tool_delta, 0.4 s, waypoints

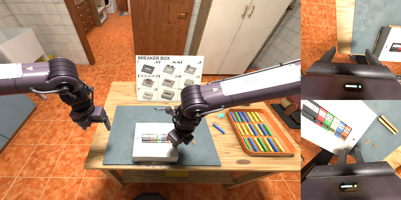R 121 541 232, 0 100 -1, 79 1 62, 24. L -232 482 277, 1 100 -1, 100 -1 -2, 95. Base. Camera 650, 0 74 67, 100 0 0

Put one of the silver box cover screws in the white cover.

R497554511499500465500 L491478495501501500500 B500500500
